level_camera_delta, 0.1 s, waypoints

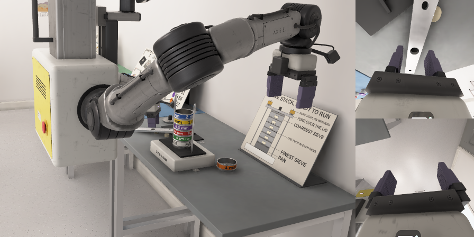R 270 238 972, 0 100 0, 45 0 -90, 94. L -82 669 2038, 10 100 -2, -23 0 -97, 50. Base. Camera 721, 2 30 95, 100 -5 0

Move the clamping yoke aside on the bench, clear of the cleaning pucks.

R500499500 L500522499500500500474 B500500500
